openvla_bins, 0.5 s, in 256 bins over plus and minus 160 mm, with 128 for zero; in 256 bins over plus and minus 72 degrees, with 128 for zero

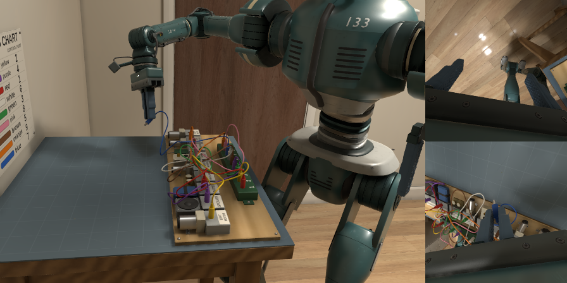R -173 -73 984, 8 100 4, -58 1 81, 10. L 297 76 433, -5 93 38, -72 -30 63, 110. Base. Camera 444, 5 -93 -37

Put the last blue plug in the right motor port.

156 116 207 173 171 84 1 128 128 128 128 128 128 255 128 128 128
